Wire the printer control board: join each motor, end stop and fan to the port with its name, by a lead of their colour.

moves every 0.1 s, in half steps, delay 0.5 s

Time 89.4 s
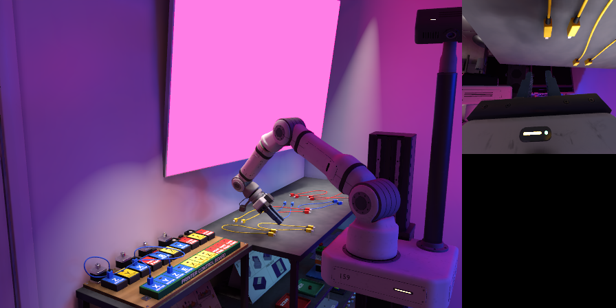C510 R551644665570566473533504594025e550544622

R465512520
R477514513
R489510506
hold
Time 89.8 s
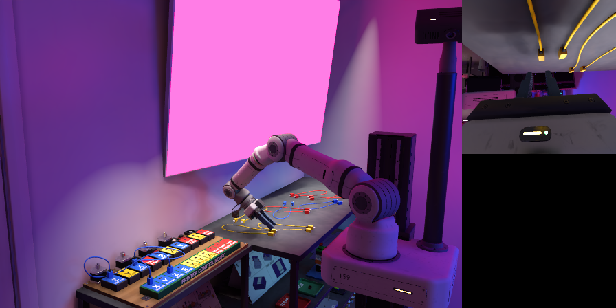C510 R543649670573563472535501594025e545559625

hold
hold
R512508496501500502500
R524518491
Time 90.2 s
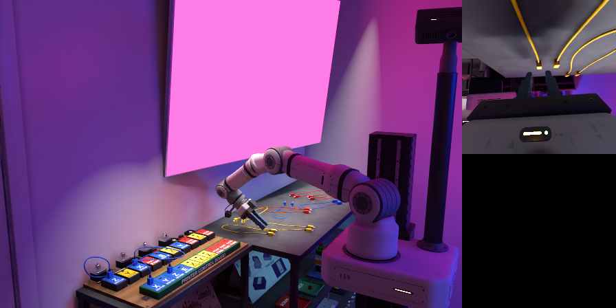C510 R535651675572563472536500593025e542570625

R528520490
R524522491
R518520493
R512516496
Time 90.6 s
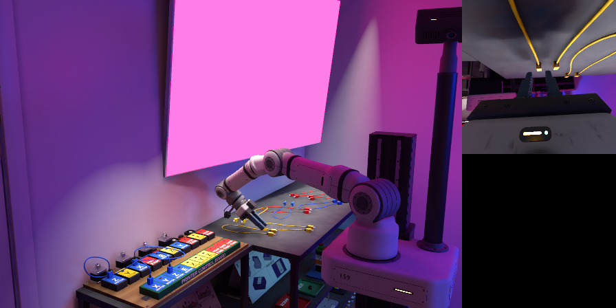C510 R535652675572564472535500594025e542571625

R506508498
hold
hold
hold
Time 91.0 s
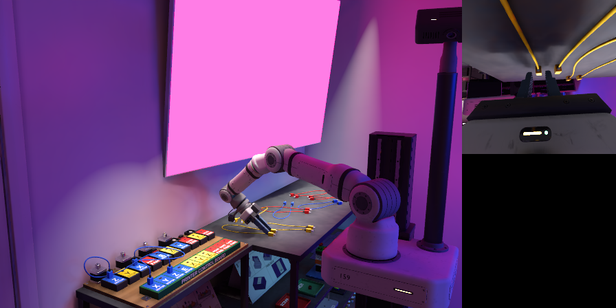C510 R540656673572564473535500594025e544568626

R500500500500498500475
hold
hold
hold
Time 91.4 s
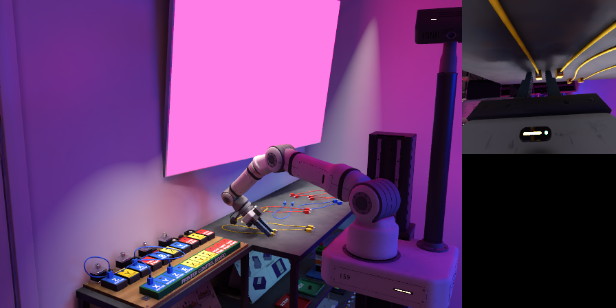C510 R542658673572564473535500594025e544568626

hold
hold
hold
hold
R500472500
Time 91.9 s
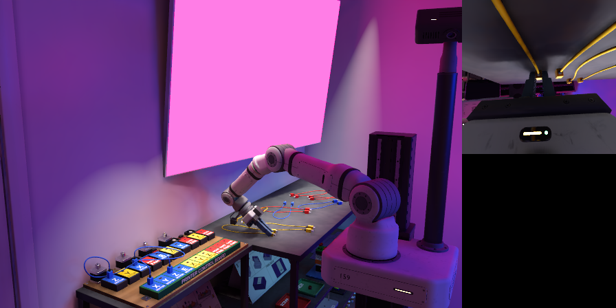C510 R542659673572564473535500594012e544567626

R502442499
R506414495507504499500
R514398492515510496500
R520390489522516495500
R524392486525518496500
R524394486527518499500
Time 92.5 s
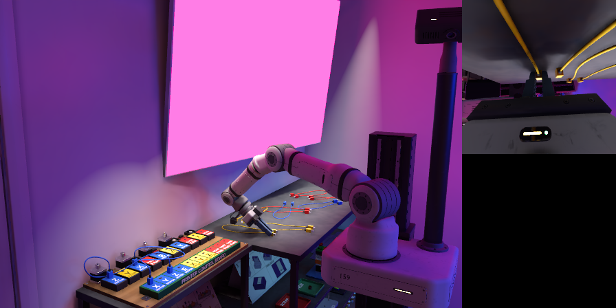C510 R542657673572564473535500594011e544566626

R524394486530518499500
R524394488531520501500
R522396490532520502500
R518402491532520502500
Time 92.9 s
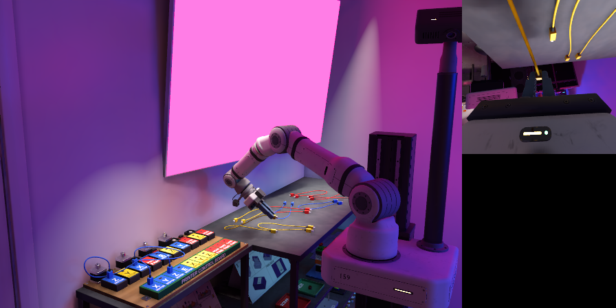C510 R544636671571566475541490591011e548547622

R512406493532518505500
R506412498532518508500
R500416503532518508500
R493422508533516509500
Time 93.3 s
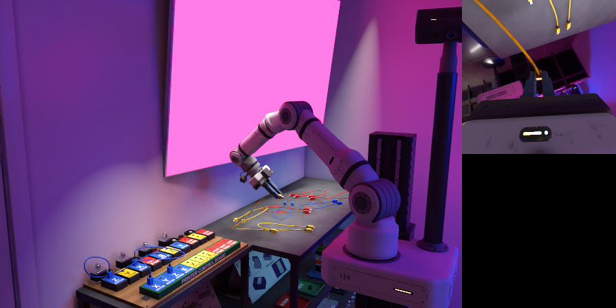C510 R550613668568570481552471580011e556525613

R489424512533516509500
R483428514533516512500
R477432519533514512500
R467436523533514512500
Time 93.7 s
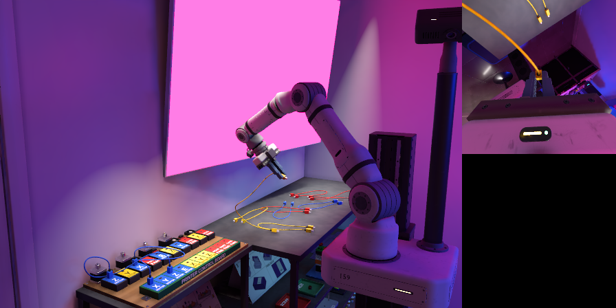C510 R552593667563577490564455563011e564510603

R461438528532514515500
R453442535532514518500
R449444538532514518500
R443446541531514519500
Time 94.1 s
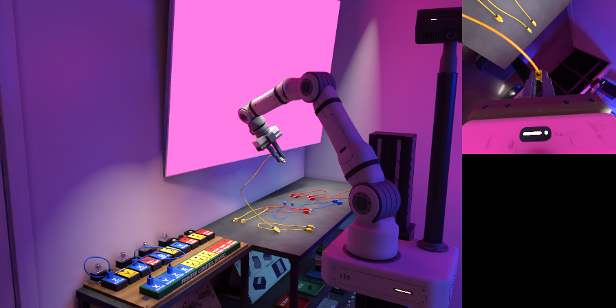C510 R550576669557582502574448542011e569502595

R440448540531514519500
R439452536529514520500
R438460529526514520500
R437480507524516517500
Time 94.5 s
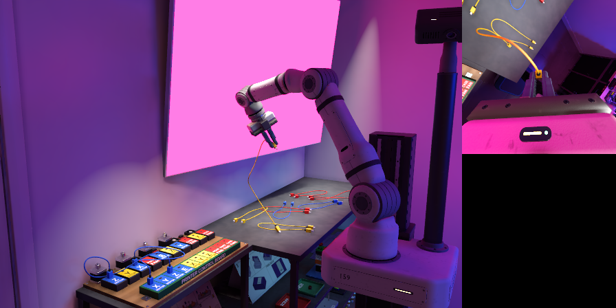C510 R542563676548586517583449520011e569500591

R439502485518514513500
R457518468509510508500
R472528458501506502500
R473540444499504498500
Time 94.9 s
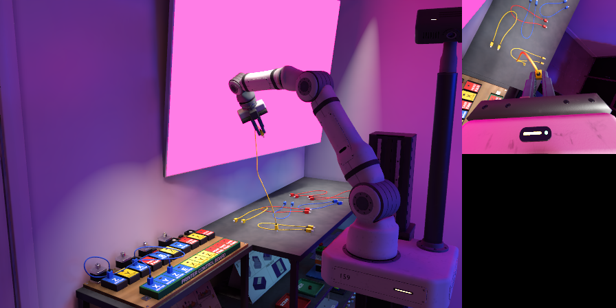C510 R530551684539587532591459500011e565503593

R464550429500504497500
R457552417500504497500
R455550415502504499500
R459542423503504500500
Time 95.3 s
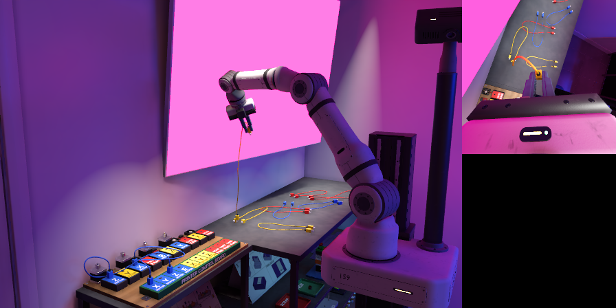C510 R517551681534585539594469486011e561503590

R464534432
R466528438503500500500
R467526437504500502500
R466524422505502503500
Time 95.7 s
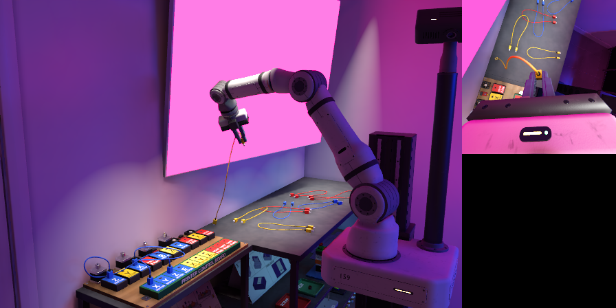C510 R510561668537585539593467483011e559502585

R462520408508502507500
R464512398509500508500
R472502397507498509500
R483494411507498509500
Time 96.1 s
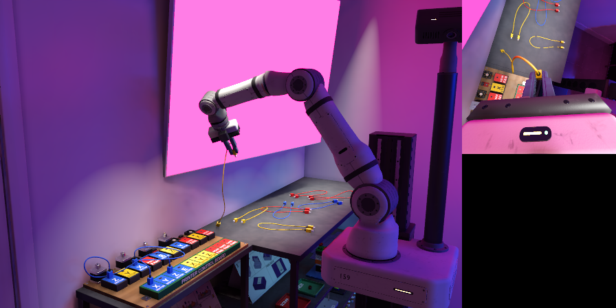C510 R502569653537584540593468481011e555501578

R489490425506500511500
R488494428506500511500
R484506426507502512500
R476534425507506509500
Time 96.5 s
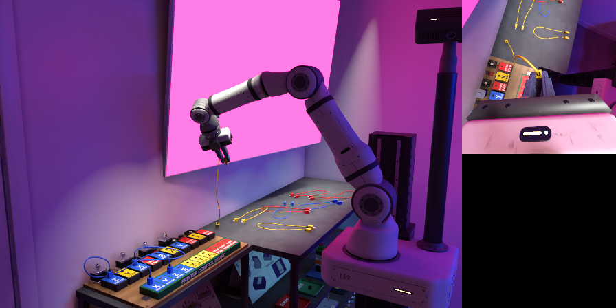C510 R494573634534583545594473478011e555498569

R468562431509510508500
R463584447508514507500
R464596465507516505500
R464602480505516503500
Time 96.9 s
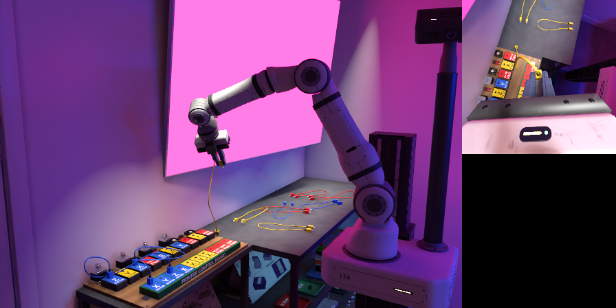C510 R490571616527582550596481478011e559494560

R464604487507516502500
R467604491507516502500
R468604492507516505500
R467604493508516507500
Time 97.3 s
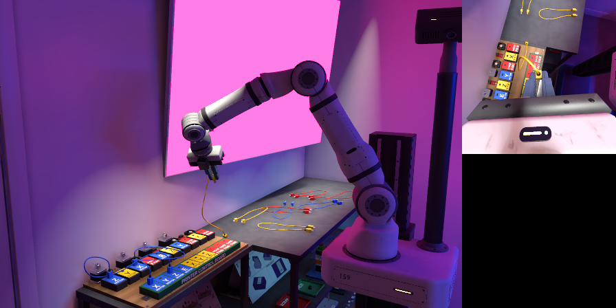C510 R484583602526580554595489470011e552497555

R469604494508514507500
R478606495507510505500
R485604497504506505500
R492586499
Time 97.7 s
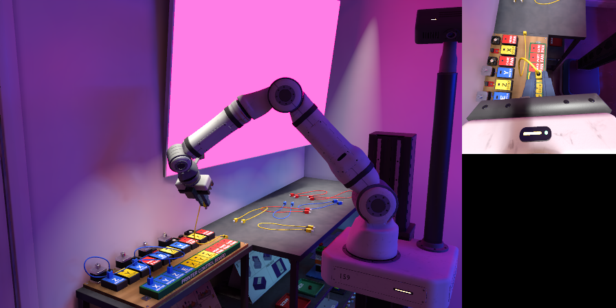C510 R476606598531578554591492458011e536509555

R497562500
R500530500
R500508500
hold
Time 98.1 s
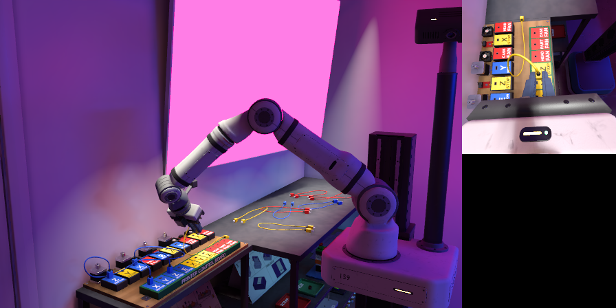C510 R470629597534576555586499449011e522525556

hold
hold
hold
hold
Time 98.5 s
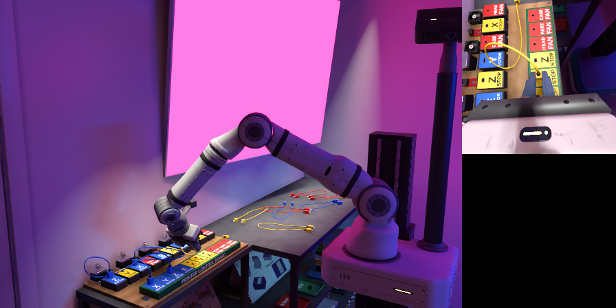C510 R469643597534576555585500448011e517533556

R501500502
hold
hold
hold
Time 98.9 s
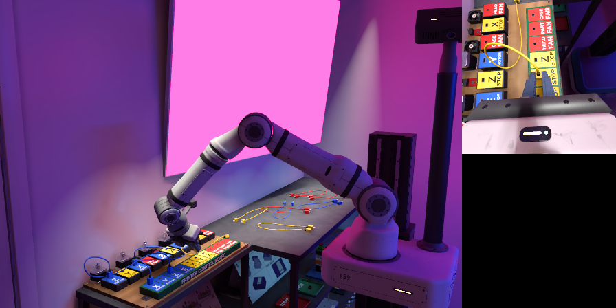C510 R469643597534577555585500448011e517533556

hold
hold
hold
hold
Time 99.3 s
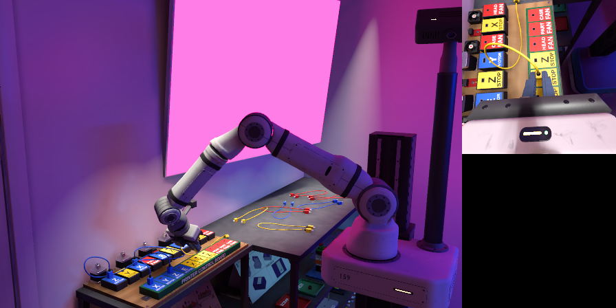C510 R469643597534577555585500448011e517533556

hold
hold
hold
hold
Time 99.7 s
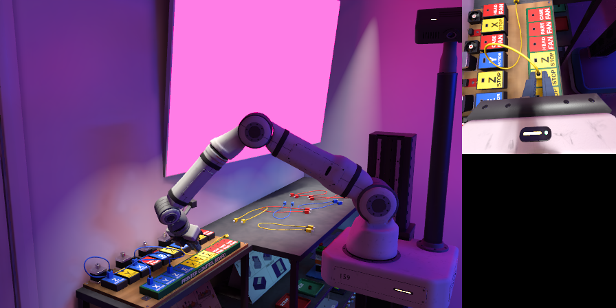C510 R469643597534577555585500448011e517533556

hold
hold
R497506505502500499500
R492512509
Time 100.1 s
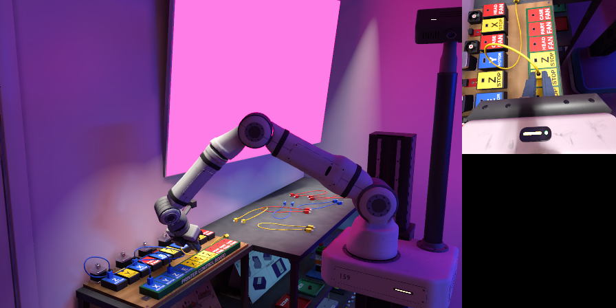C510 R469643597534577555585500448011e517533556

R492516509502500499500
R495512504
R500510500
R500510500
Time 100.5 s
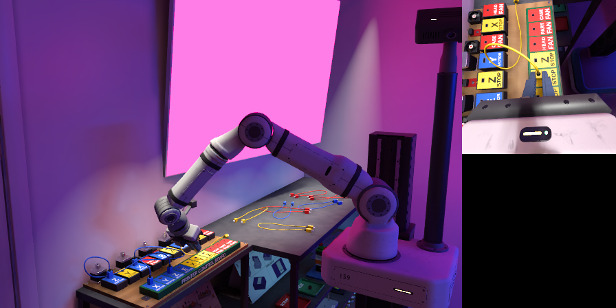C510 R469643597534577555585500448011e517533556

R500512500
R500512500
R500514500
R500520500
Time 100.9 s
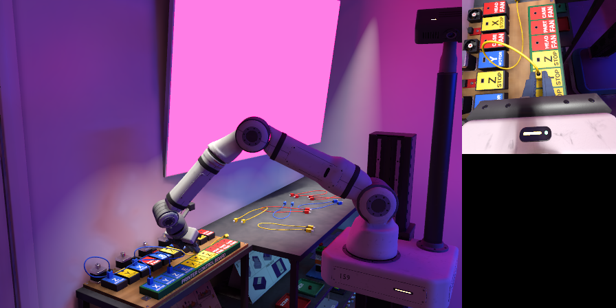C510 R468645598534576556585500448011e515537557

R500526500
R501530502
R501530502
R501528502
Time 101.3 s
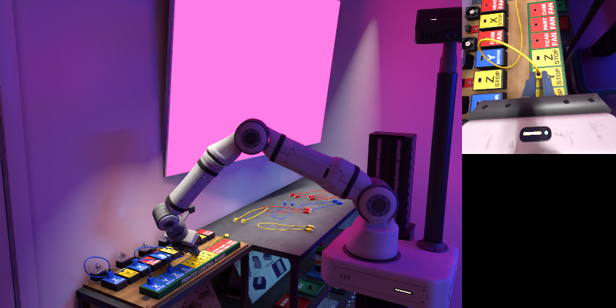C510 R468647598534575556585500448011e514538557

hold
hold
R501512502
R501500502
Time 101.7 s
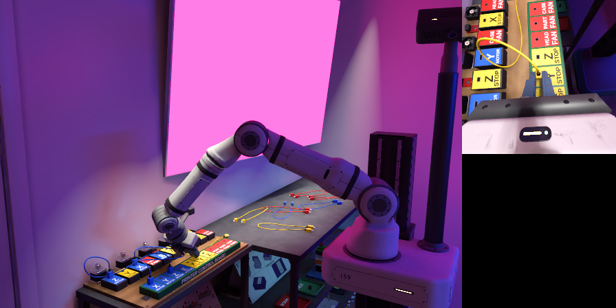C510 R468649598535575557585500448011e513540557

R501496502
hold
hold
R500500500
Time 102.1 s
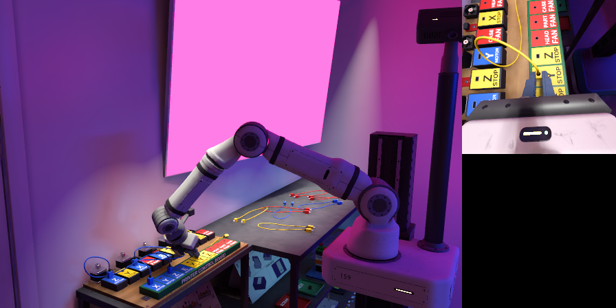C510 R468649598535575557585500448011e513540557

hold
hold
hold
R500500500500500500514
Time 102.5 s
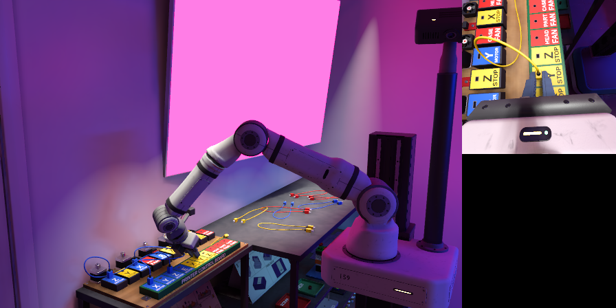C510 R468649598534576555585500448011e514539557

hold
hold
hold
hold
hold
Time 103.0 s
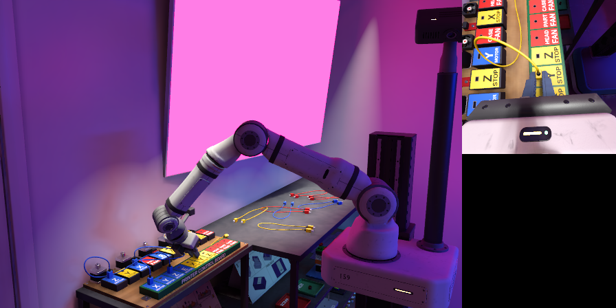C510 R468649598534576556585500448011e514539557

hold
hold
R494478487
R486454473
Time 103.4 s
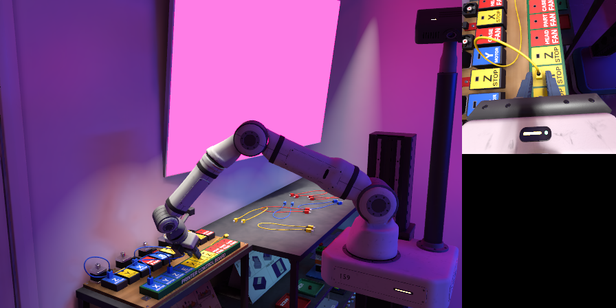C510 R468649598534576556585500448025e514539557

R485438466499494496500
R492438468495490491506
R505452478493484485500
R517468492491480482500
R526478500491476479500
R528482506490474478500
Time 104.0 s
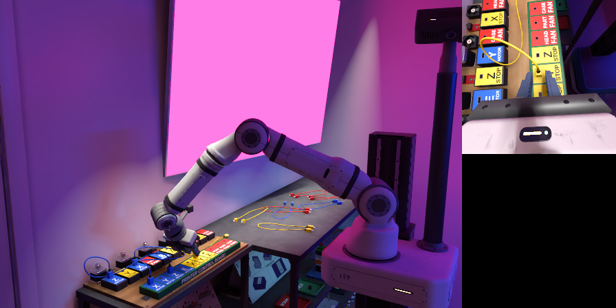C510 R466645595534576556585500448025e515537555

R529482508490474478500
R529482510488474476500
R528484513488474476500
R528486516487474477500
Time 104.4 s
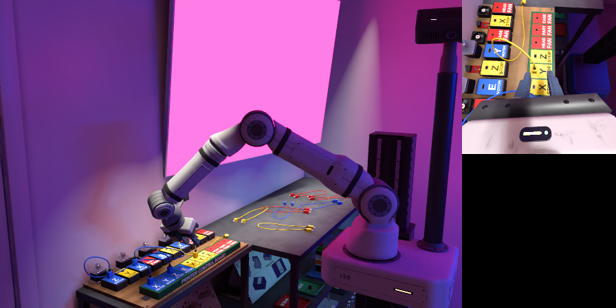C510 R467634591535575556590489458031e518531552

R525486518487474477500
R523486520486474476500
R525488521486474476500
R524490524486474476500
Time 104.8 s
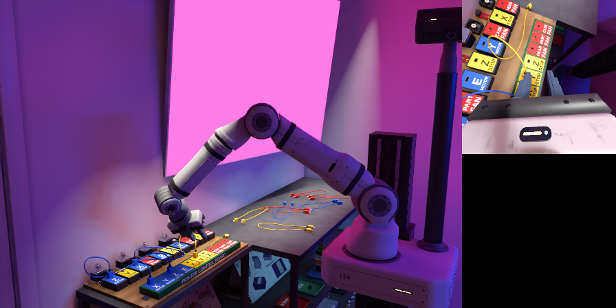C510 R473630592537573557593471478031e521525552

R524492527486474476500
R521492529487476477500
R521492532486476476500
R520492535486476476500
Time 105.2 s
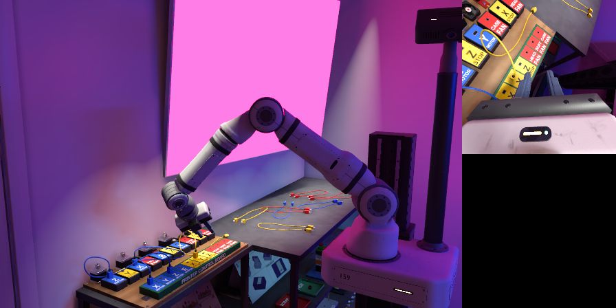C510 R479627596538573557588453500031e524521554

R519494536486476476500
R519496536484476477500
R518498539483476475500
R518498542483476475500
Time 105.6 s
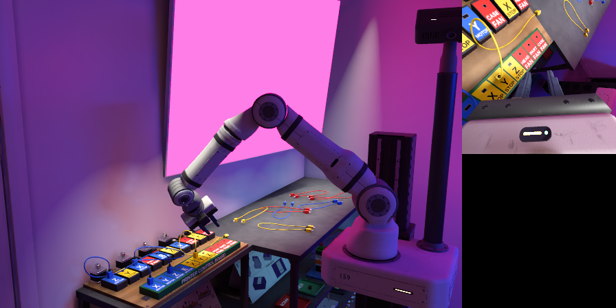C510 R484626601540572557577440522031e527519558

R517500543484476477500
R515500544483476478500
R515500544483476478500
R513502546483476478500
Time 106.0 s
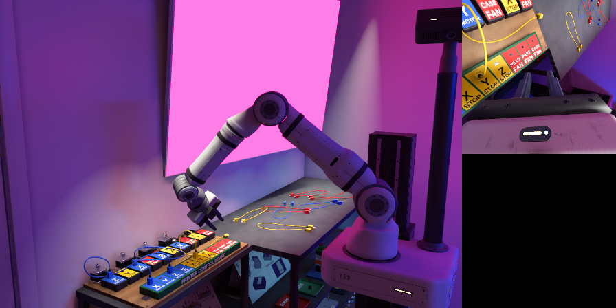C510 R488624609543571556559431542031e529518562

R512502544483474478500
R511502542483474478500
R509504544483476478500
R508506542483476478500
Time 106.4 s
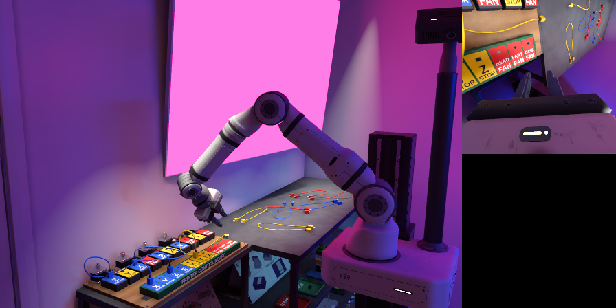C510 R492624618545571555537430561031e530518567

R508508542481474479500
R504508540481474479500
R502510542483474478500
R500512538483474478500
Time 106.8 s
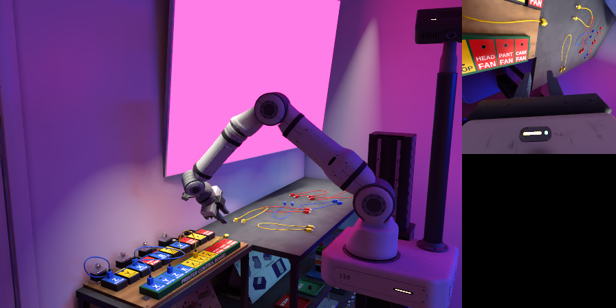C510 R495625628547570554513435575031e531519573

R499512537482474481500
R496514537482472481500
R492518535484472480500
R489522534484472480500
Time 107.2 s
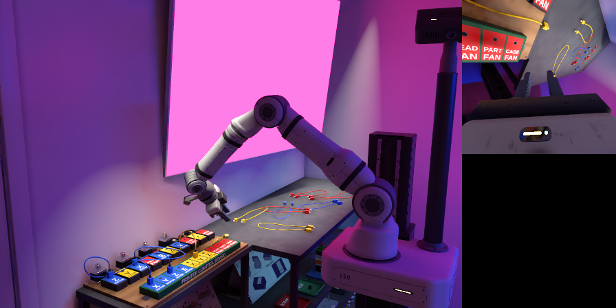C510 R496626637548571552489446583031e531522578

R485524532483472482500
R482524532483472482500
R481526531485472481500
R481530531484472480500
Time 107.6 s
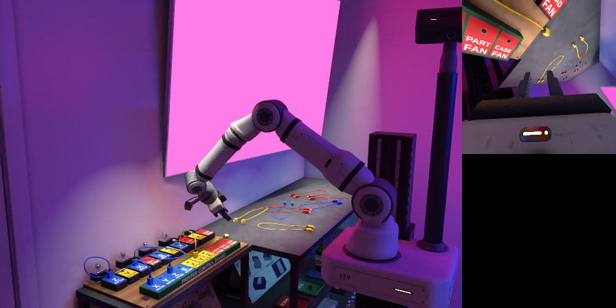C510 R496629645548570552464461585031e530526583

R482538529485472481500
R484544528486474483500
R488550520490482487500
R493548511495490494500
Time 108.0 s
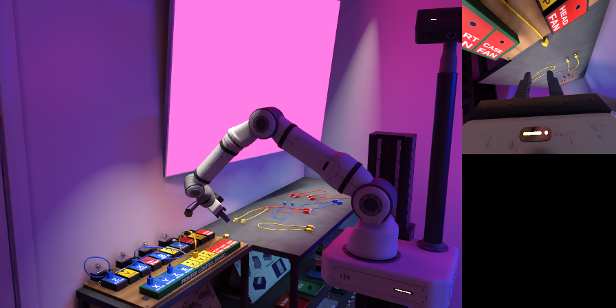C510 R493634653547570553443479579031e527532587

R500530503
hold
hold
hold
